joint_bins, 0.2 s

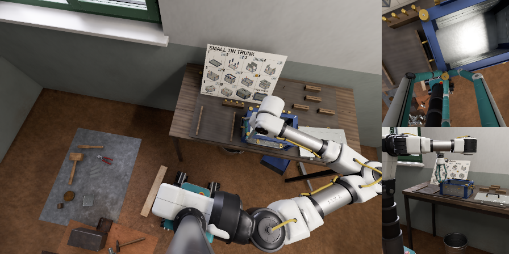R joints 89 57 -91 136 88 -89 -149, 429 -181 137, 0 0 -100, -67 -74 0, 17, tips 0 -16 200, 13 7 200, -12 9 200. Torso joints 404. Base. Camera 42 8 1053, 34 11 -93, 29 -96 0

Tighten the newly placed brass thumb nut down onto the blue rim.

125 128 131 127 128 127 212 1 128 135 126 121 124 125 134 124 125 128 128 128 128
